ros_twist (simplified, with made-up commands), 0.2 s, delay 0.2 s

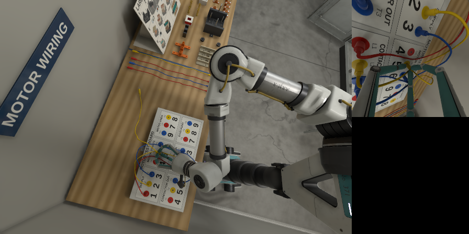R 555 -75 71, 56 -24 -79, 73 -32 61, 11, tips 0 -20 199, 8 3 196, -6 4 195. Base. Camera 565 -60 847, -10 -25 -96, -99 -7 12

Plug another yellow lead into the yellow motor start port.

twist: {linear: {x: 0.000, y: 0.000, z: 0.000}, angular: {x: 0.00, y: 0.00, z: 0.00}}
gripper: {position: 0.000}
thumb: {thumb_x: 0.000, thumb_y: 0.000, thumb_z: 0.000}
index: {index_x: 0.003, index_y: -0.017, index_z: 0.002}
middle: {middle_x: 0.003, middle_y: -0.022, middle_z: -0.001}
cmd_vel: {linear: {x: 0.002, y: 0.000}, angular: {z: 0.00}}
